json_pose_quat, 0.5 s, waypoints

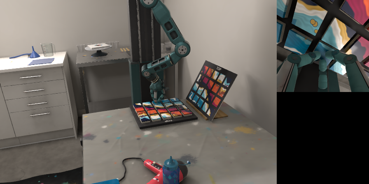R 36 33 53, -11 -1 -99, 7 -100 0, 13, tips 0 -15 152, 13 8 152, -12 7 152. Base. Camera 1454 -319 705, -92 15 -37, 18 98 -6
{"arm": {"position": [0.036, 0.033, 0.053], "rotation": [0.003, 0.998, 0.033, -0.055], "gripper": 0.013, "thumb": [0.000, -0.015, 0.152], "index": [0.013, 0.008, 0.152], "middle": [-0.012, 0.007, 0.152]}, "base": [0.000, 0.000, 0.000]}

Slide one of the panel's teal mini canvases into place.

{"arm": {"position": [0.029, 0.032, 0.051], "rotation": [0.004, 0.998, 0.033, -0.056], "gripper": 0.017, "thumb": [0.000, -0.016, 0.152], "index": [0.014, 0.008, 0.153], "middle": [-0.016, 0.009, 0.154]}}
